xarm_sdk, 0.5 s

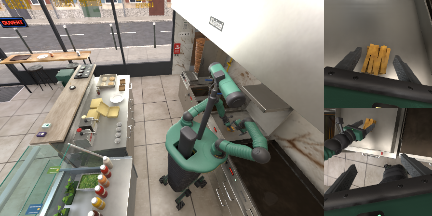R 362 -158 388, 35 25 -90, -9 -95 -30, 110. L 621 -49 102, 49 -42 -77, -64 -77 1, 80. Base. Camera -683 -384 1435, 42 58 -69, 81 -59 0
right.set_servo_cartesian([362.3, -158.2, 387.5, -161.3, -18.0, -11.6])
right.set_gripper_position(850)
left.set_servo_cartesian([620.9, -49.4, 101.6, 179.3, -39.9, -39.4])
left.set_gripper_position(618)
base.move(0.0, 0.0, 0.0)

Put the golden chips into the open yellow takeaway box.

right.set_servo_cartesian([361.6, -158.2, 387.7, -161.3, -18.0, -11.6])
left.set_servo_cartesian([624.6, -52.2, 80.5, 179.3, -39.8, -39.5])
left.set_gripper_position(579)
